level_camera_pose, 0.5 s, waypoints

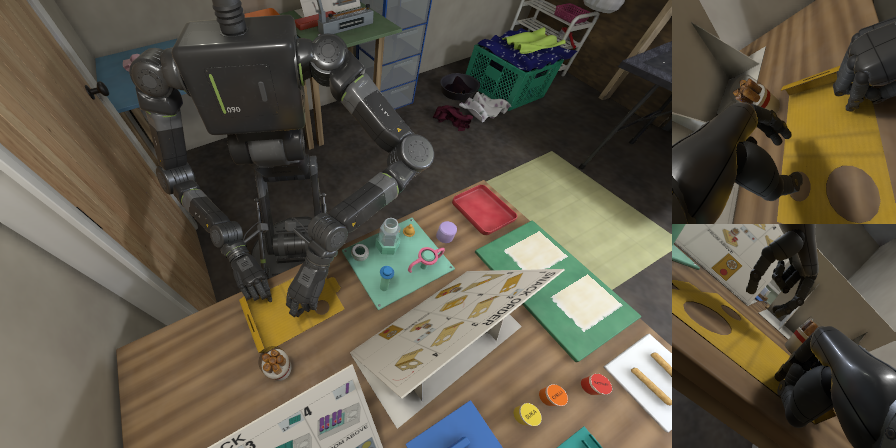R -228 821 333, 29 81 -51, 50 -58 -64, 0, tips 21 44 80, 17 51 125, 6 43 75, -10 40 67, -22 38 60. L -112 762 303, 0 100 -2, 56 2 83, 45, tips 15 -16 124, 24 -77 126, 6 -76 125, -10 -40 66, -21 -39 60. Base. Camera 830, -3 81 58, 100 4 0
R443705333529581449550442436000t500500500i500500500m500500500r500500500l500500500 L472690326500600498556502583045t500500500i500500500m500500500r500500500l500500500 B500500500

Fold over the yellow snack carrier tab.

R443707333528582450550443435000i499503500m500500501 L484694339497600494548507588044m501502499l499500499
